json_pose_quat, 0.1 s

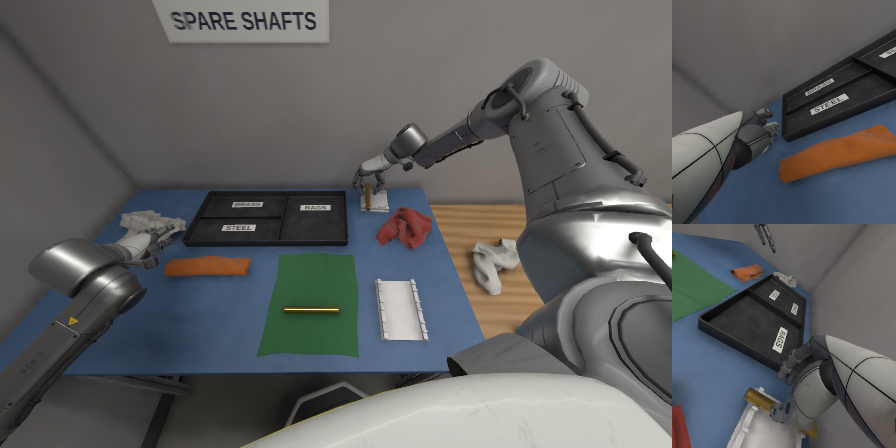R 713 -340 83, -1 0 -100, 42 91 0, 35, tips 14 25 134, 25 76 136, 6 76 136, -12 76 131. L 571 305 113, 9 0 -100, -100 1 -9, 38, tips 30 -104 102, 29 -155 105, 5 -162 115, -19 -156 105. Base. Head -18 48. Camera 131 -24 629, 63 -21 -75, -31 -95 0
{"right": {"position": [0.713, -0.340, 0.083], "rotation": [0.004, -0.213, -0.977, 0.001], "gripper": 0.035, "thumb": [0.014, 0.025, 0.134], "index": [0.025, 0.076, 0.136], "middle": [0.006, 0.076, 0.136], "ring": [-0.012, 0.076, 0.131]}, "left": {"position": [0.571, 0.305, 0.113], "rotation": [0.030, -0.704, 0.709, -0.030], "gripper": 0.038, "thumb": [0.030, -0.104, 0.102], "index": [0.029, -0.155, 0.105], "middle": [0.005, -0.162, 0.115], "ring": [-0.019, -0.156, 0.105]}, "base": [0.000, 0.000, 0.000], "head": [-0.313, 0.838]}

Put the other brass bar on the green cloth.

{"right": {"position": [0.737, -0.355, 0.074], "rotation": [0.000, -0.193, -0.981, 0.001]}, "left": {"middle": [0.005, -0.165, 0.110]}, "head": [-0.310, 0.838]}
